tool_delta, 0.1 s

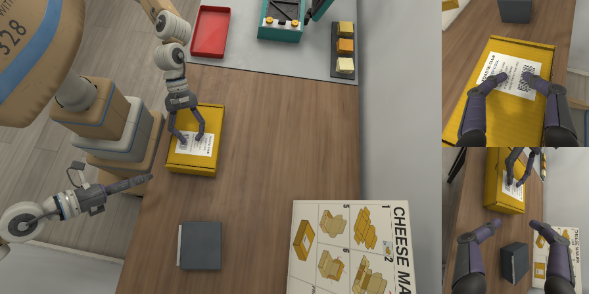R -215 561 113, 71 54 45, 64 -77 -9, 50, tips 0 -34 146, 0 33 147. L -110 638 255, 15 69 -71, -98 3 -18, 26, tips 0 21 146, 0 -22 147. Base. Camera 724, -2 94 33, 100 2 0

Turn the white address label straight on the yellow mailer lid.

R499500501500500500501t500499500i500500500 L501492479498497498531t500518500i500485500 B500500500
